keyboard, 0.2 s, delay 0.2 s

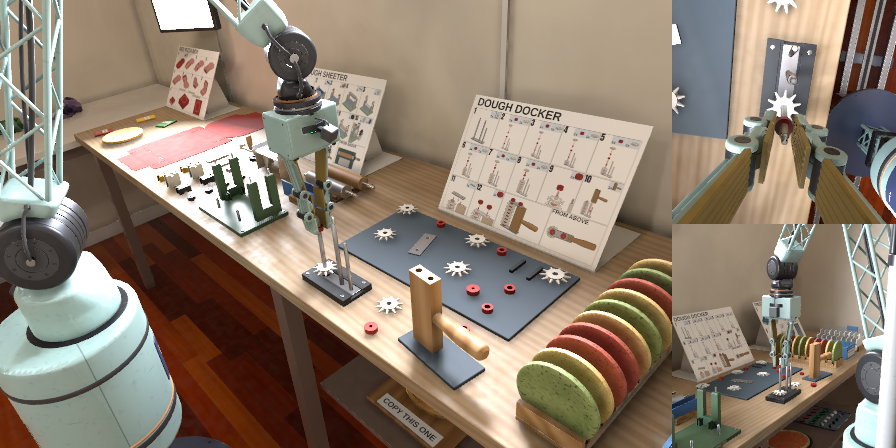R -106 519 931, 0 100 0, -78 0 -63, 19. Camera 672, -6 50 87, 99 13 0

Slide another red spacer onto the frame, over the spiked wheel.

> a1 f30 x10
